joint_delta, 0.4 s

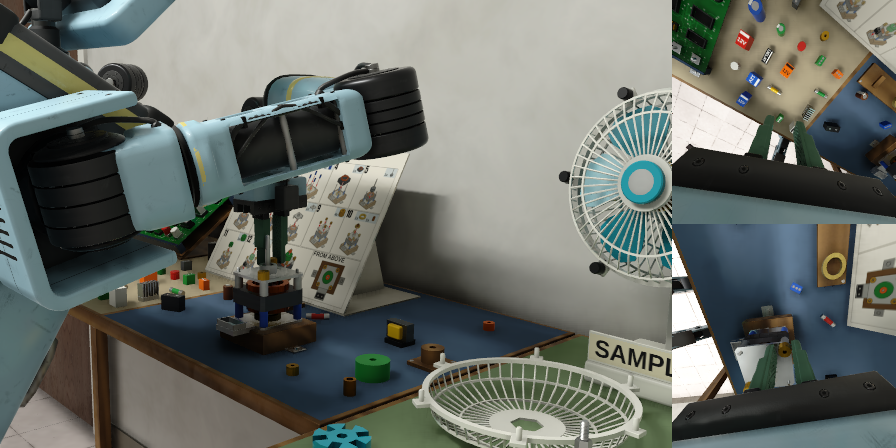R joints 135 19 -97 103 -78 85 166, 460 -30 119, 1 0 -100, 99 12 1, 22. L joints 133 71 -82 124 -76 103 -105, 403 332 171, 0 0 -100, 35 -94 0, 29. Torso joints 341. Base. Camera -249 -971 371, 66 73 -17, 75 -66 1

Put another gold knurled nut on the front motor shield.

R517500516493521519495500 L500501500501500500500500 B500500500
